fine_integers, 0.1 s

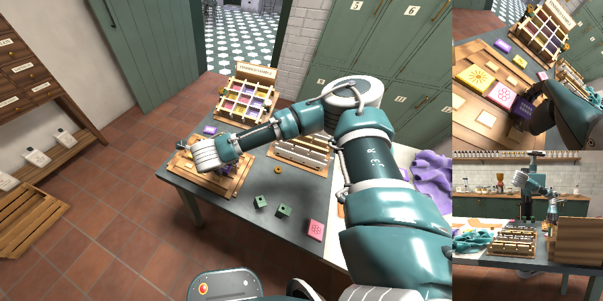R 476 -37 35, 0 -3 -100, 84 -54 1, 39, tips 15 19 124, 24 73 125, 6 73 125, -10 40 63, -20 36 58. Base. Camera 129 -10 559, 62 -6 -78, -10 -99 0
47583,-3706,3498,27377,14970,-217,3889,1517,1902,12436,2353,7286,12499,611,7298,12521,-966,4007,6323,-1970,3554,5831,0,0,0

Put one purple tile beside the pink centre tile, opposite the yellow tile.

47595,-3701,3555,27358,14958,-208,4285,1532,1657,12437,2352,7465,12489,611,7482,12514,-981,4026,6305,-1915,3550,5833,2,0,1
